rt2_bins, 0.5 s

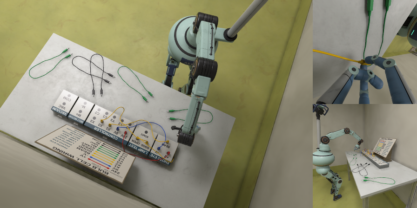R 495 11 65, -48 29 -82, -70 44 57, 18, tips 0 28 100, 11 2 142, -11 3 143. Base. Camera 871 -331 1531, -31 8 -95, -9 99 11

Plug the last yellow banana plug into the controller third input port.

0 136 126 145 133 134 109 250 128 128 128 128 128 128 128 128 128 128 128 128
